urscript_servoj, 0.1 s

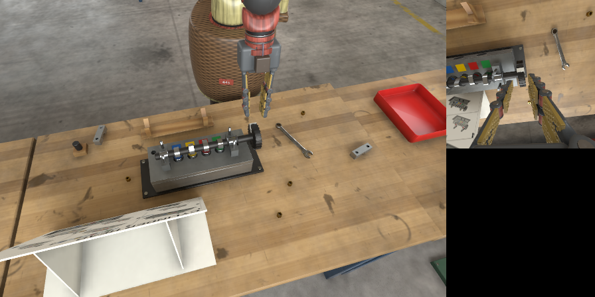R joints -13 5 27 110 2 28 -5, 529 124 204, 17 6 -98, -28 96 1, 31. Torso joints 253. Base. Camera 1026 107 705, -57 -8 -82, -14 99 -1
servoj([-0.2298, 0.0831, 0.4670, 1.9189, 0.0429, 0.4913, -0.0857])
rq_move(194)
set_torso([0.253])
set_base([0.000, 0.000, 0.0000])

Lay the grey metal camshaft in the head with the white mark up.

servoj([-0.2307, 0.0789, 0.4873, 1.9325, 0.0682, 0.4348, -0.2050])
set_base([0.000, 0.000, 0.0001])
